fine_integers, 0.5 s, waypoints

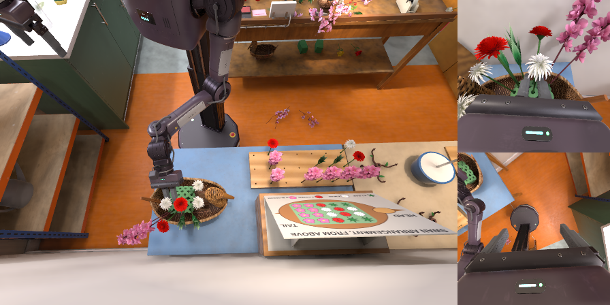R 402 -193 536, 0 0 -100, 0 -100 0, 110. L 634 235 159, 68 45 -58, 41 -89 -21, 15. Base. Camera 659 493 960, -34 -16 -92, -39 92 -2
40163,-19263,53626,31369,-12,14,11000,63367,23525,15861,-24634,-4052,-11805,1543,0,0,0

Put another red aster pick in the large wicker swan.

40130,-19315,53629,31362,-12,23,11000,55216,23008,17666,-24772,-4514,-12905,2443,7,-6,-2
